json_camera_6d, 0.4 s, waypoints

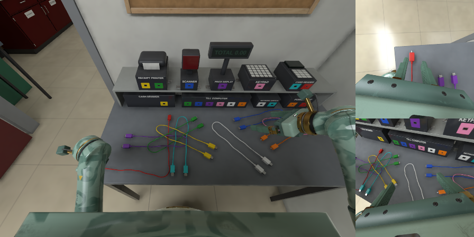R 334 9 524, -36 -3 93, 85 -43 31, 110. L -333 174 547, -46 39 80, 31 -77 56, 34. Base. Head 0 53. Camera 628, 0 -60 -80
{"right": {"position": [0.334, 0.009, 0.524], "rotation": [-0.390, -0.904, -0.176, 0.848, -0.427, 0.314], "gripper": 0.110}, "left": {"position": [-0.333, 0.174, 0.547], "rotation": [-0.831, -0.502, -0.239, 0.306, -0.772, 0.557], "gripper": 0.034}, "base": [0.000, 0.000, 0.000], "head": [0.001, 0.926]}

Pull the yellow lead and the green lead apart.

{"right": {"position": [0.295, 0.016, 0.536], "rotation": [-0.358, -0.929, -0.096, 0.888, -0.371, 0.274], "gripper": 0.031}, "left": {"position": [-0.283, 0.137, 0.552], "rotation": [-0.742, -0.662, -0.107, 0.538, -0.682, 0.495], "gripper": 0.017}, "base": [0.000, 0.000, 0.000], "head": [0.000, 0.926]}
